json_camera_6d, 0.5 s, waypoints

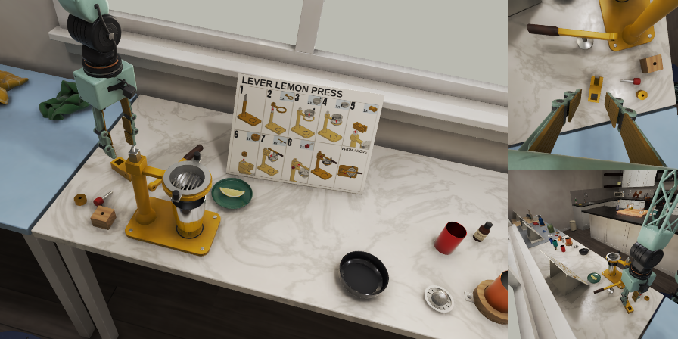R -380 -74 1120, -7 71 70, -59 54 -60, 60. Base. Camera 879, 8 -70 -71
{"arm": {"position": [-0.380, -0.074, 1.120], "rotation": [0.803, 0.458, -0.380, -0.591, 0.537, -0.602], "gripper": 0.060}, "base": [0.000, 0.000, 0.000]}

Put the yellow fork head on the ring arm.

{"arm": {"position": [-0.395, -0.064, 1.134], "rotation": [0.804, 0.463, -0.373, -0.590, 0.542, -0.598], "gripper": 0.060}, "base": [0.000, 0.000, 0.000]}
